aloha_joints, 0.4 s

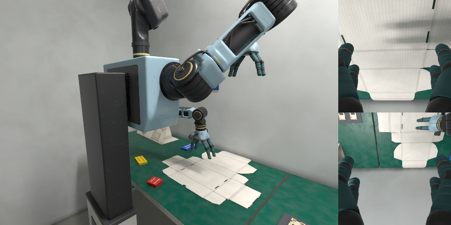R joints 145 33 -124 83 -47 98 129, 470 -197 1362, 0 0 -100, 0 100 0, 112, tips 19 -66 131, 19 66 131, -19 66 131, -19 -66 131. L joints 53 17 -79 93 51 -87 -21, 424 1 938, 8 -3 -100, 5 100 -3, 112, tips 19 66 131, 19 -66 131, -19 -66 131, -19 66 131. Torso joints 844. Base. Camera -298 -567 1337, 64 75 -19, 76 -65 -2
[0.923, 0.300, -1.381, 1.621, 0.886, -1.518, -0.360, 1.00, 0.019, 0.066, 0.131, 0.019, -0.066, 0.131, -0.019, -0.066, 0.131, -0.019, 0.066, 0.131, 2.532, 0.582, -2.160, 1.447, -0.824, 1.711, 2.249, 1.00, 0.019, -0.066, 0.131, 0.019, 0.066, 0.131, -0.019, 0.066, 0.131, -0.019, -0.066, 0.131, 0.844, 0.000, 0.000, 0.000]

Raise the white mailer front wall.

[0.904, 0.289, -1.357, 1.602, 0.938, -1.587, -0.331, 1.00, 0.019, 0.066, 0.131, 0.019, -0.066, 0.131, -0.019, -0.066, 0.131, -0.019, 0.066, 0.131, 2.532, 0.581, -2.160, 1.446, -0.824, 1.712, 2.249, 1.00, 0.019, -0.066, 0.131, 0.019, 0.066, 0.131, -0.019, 0.066, 0.131, -0.019, -0.066, 0.131, 0.844, 0.000, 0.000, 0.000]
